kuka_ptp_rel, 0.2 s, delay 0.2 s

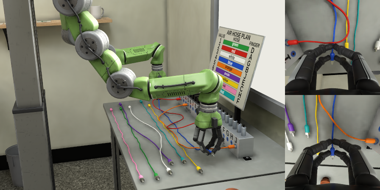R joints 22 20 3 74 139 120 111, 514 -371 855, 0 0 -100, 99 10 0, 0, tips 18 -7 145, 18 6 144, -18 11 146, -18 -11 146. L joints 18 4 37 50 144 111 118, 519 342 854, 1 0 -100, -99 13 -1, 0, tips 18 7 145, 18 -6 144, -18 -12 146, -18 11 146. Torso joints 816. Base. Camera 26 -1530 1429, 20 94 -28, 97 -22 -4

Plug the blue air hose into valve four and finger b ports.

R: PTP_REL {A1 -4.27, A2 -1.87, A3 3.78, A4 2.24, A5 -4.64, A6 7.19, A7 -10.11}
L: PTP_REL {A1 -1.77, A2 -0.49, A3 2.11, A4 -0.28, A5 -0.79, A6 1.74, A7 -8.91}
